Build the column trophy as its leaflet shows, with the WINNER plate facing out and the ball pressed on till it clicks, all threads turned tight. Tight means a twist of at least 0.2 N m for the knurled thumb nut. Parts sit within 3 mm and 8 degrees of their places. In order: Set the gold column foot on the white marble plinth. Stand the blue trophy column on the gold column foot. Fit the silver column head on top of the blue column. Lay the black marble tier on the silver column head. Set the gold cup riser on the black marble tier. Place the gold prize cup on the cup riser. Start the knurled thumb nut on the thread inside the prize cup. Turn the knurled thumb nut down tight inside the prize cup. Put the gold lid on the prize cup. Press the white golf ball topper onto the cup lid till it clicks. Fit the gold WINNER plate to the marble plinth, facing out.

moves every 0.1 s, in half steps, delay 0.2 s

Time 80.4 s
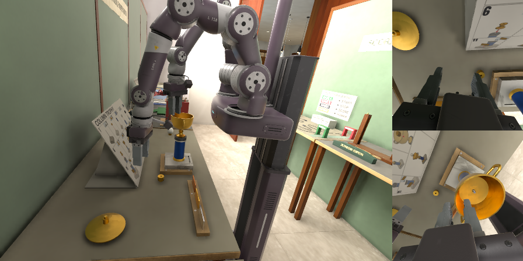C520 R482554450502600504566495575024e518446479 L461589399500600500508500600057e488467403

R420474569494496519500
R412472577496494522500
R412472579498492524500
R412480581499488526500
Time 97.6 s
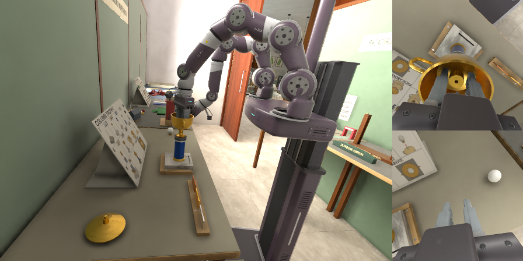C520 R489587522435576508513500599024e538475516 L491570457500600500574500433036e535463438

L502498498500386500500
L502498500500386500500
L502500500500386500500
L502500498500386500500
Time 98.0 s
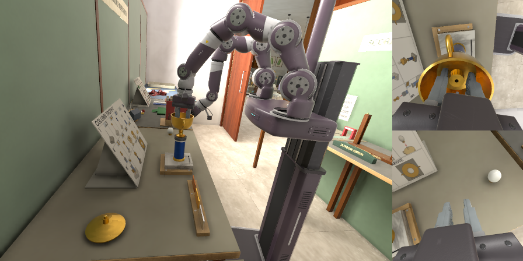C520 R489587522435576508513500599024e537475516 L491570456500600500600500508036e535463438

L502498498502386500500
L502498498502386500500
L502498498500386498500
L502498498500386498500
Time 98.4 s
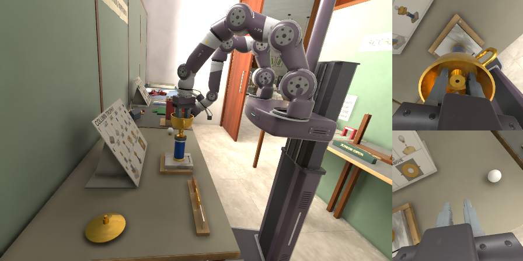C520 R489587522435576508513500599024e537475516 L491570457499600500562500579036e535463438

L500498498500386500500
L502498498500386500500
L502498498500386500500
L502498498500384500500
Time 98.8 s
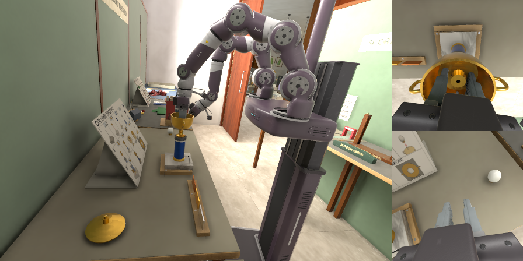C520 R489587522435576508513500599024e538475516 L490570456500600500485500599036e535463438

L502500500500386500500
L502500500500386500500
L502498498500386500500
L502498498500386502500
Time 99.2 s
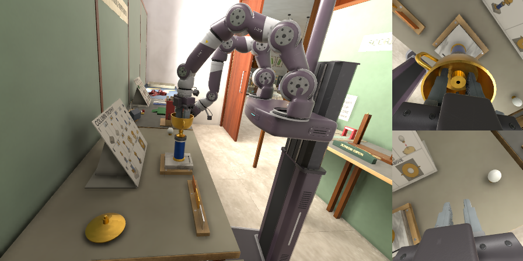C520 R489587522435576508513500599024e538475516 L490570457500600500412501547036e535463438

L502498498500386502500
L502498498502386500500
L502498498502386500500
L502498498500392500500
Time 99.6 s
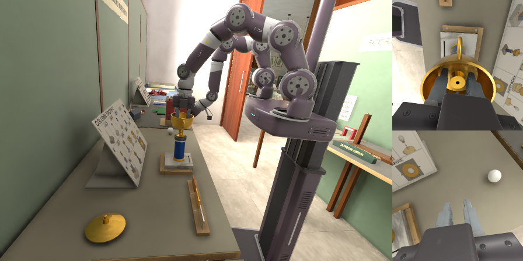C520 R489587522435576508513500599024e538475516 L491570457500600500406500467036e535463438

L502498498500434500500
L502498498500474500500
hold
L502500500500500500464
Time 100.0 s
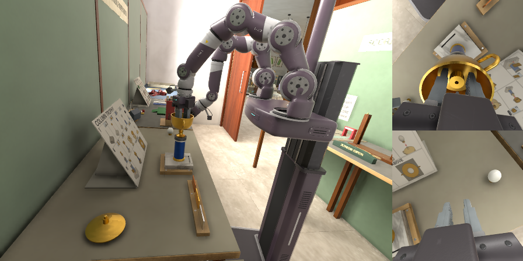C520 R489587522435576508513500599024e537475516 L491570456500600500434500425036e535463438

hold
hold
hold
L500500498500508500500
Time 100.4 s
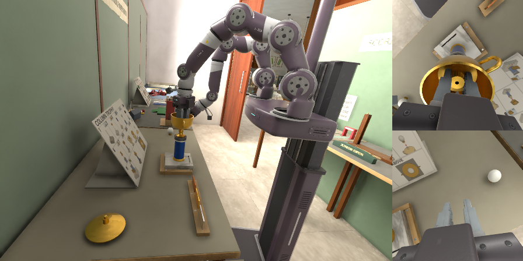C520 R489587522435575508513500599024e537475516 L491570457500600500434500425025e535463438

L500500498500546502500
L500500498500588502500
L500500498500610500500
L502500500500614500500
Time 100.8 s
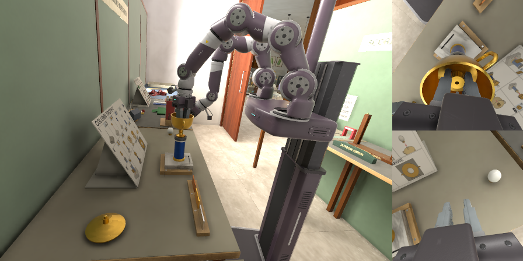C520 R489587522435576508513500599024e537475516 L491570456500600500409500458025e535463438

L502500500500614502500
L504500501500614500500
L504500501500612500500
L506500501500612500500
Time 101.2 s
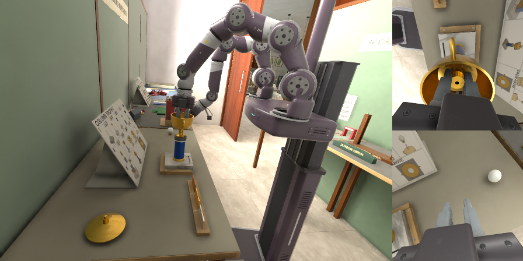C520 R489587522435576508513500599024e537475516 L490570456500600500404500529025e535463438

L506500499500614500500
L506500499500616500500
L506500499500614500500
L507500497500614500500
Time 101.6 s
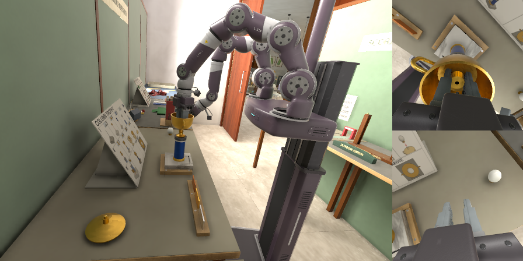C520 R489587522435576508513500599024e538474516 L490570457500600500455500590025e535463438

L507500497500614500500
L509500498500614500500
L509500496500614500500
L507500495500614500500
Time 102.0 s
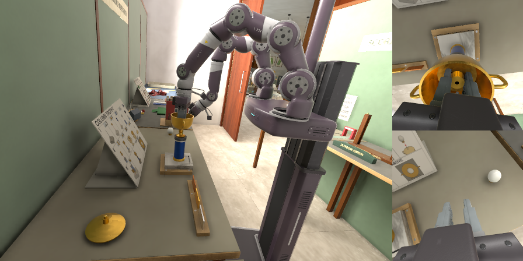C520 R489587522435576508513500599024e538474516 L490570457500600500535500594025e535463438

L507500493500614500500
L507500493500612500500
L505500493498614500500
L505500493498614500500
